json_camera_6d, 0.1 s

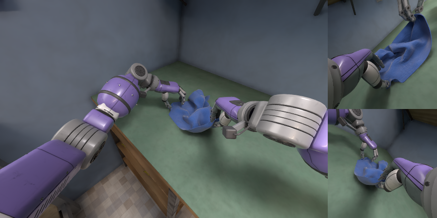R 171 44 429, -2 56 83, -9 -82 56, 0, tips 15 42 123, 21 55 125, 4 52 124, -12 50 122. L 55 -24 604, 30 67 68, -93 35 7, 43, tips 16 -18 125, 21 -76 125, 4 -76 125, -12 -77 121. Base. Head 5 42. Camera 410, 0 -74 -67
{"right": {"position": [0.171, 0.044, 0.429], "rotation": [-0.996, 0.059, -0.068, -0.087, -0.824, 0.560], "gripper": 0.000, "thumb": [0.015, 0.042, 0.123], "index": [0.021, 0.055, 0.125], "middle": [0.004, 0.052, 0.124], "ring": [-0.012, 0.050, 0.122]}, "left": {"position": [0.055, -0.024, 0.604], "rotation": [0.192, 0.660, -0.727, -0.934, 0.350, 0.071], "gripper": 0.043, "thumb": [0.016, -0.018, 0.125], "index": [0.021, -0.076, 0.125], "middle": [0.004, -0.076, 0.125], "ring": [-0.012, -0.077, 0.121]}, "base": [0.000, 0.000, 0.000], "head": [0.088, 0.734]}

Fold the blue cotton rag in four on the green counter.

{"right": {"position": [0.175, 0.046, 0.427], "rotation": [-0.996, 0.059, -0.068, -0.087, -0.823, 0.561], "gripper": 0.000, "thumb": [0.016, 0.055, 0.118], "index": [0.020, 0.046, 0.122], "middle": [0.004, 0.051, 0.123], "ring": [-0.012, 0.049, 0.122]}, "left": {"position": [0.055, -0.021, 0.605], "rotation": [0.192, 0.656, -0.730, -0.933, 0.352, 0.071], "gripper": 0.046, "thumb": [0.018, -0.015, 0.125], "index": [0.021, -0.077, 0.125], "middle": [0.004, -0.076, 0.125], "ring": [-0.012, -0.076, 0.121]}, "base": [0.000, 0.000, 0.000], "head": [0.088, 0.734]}
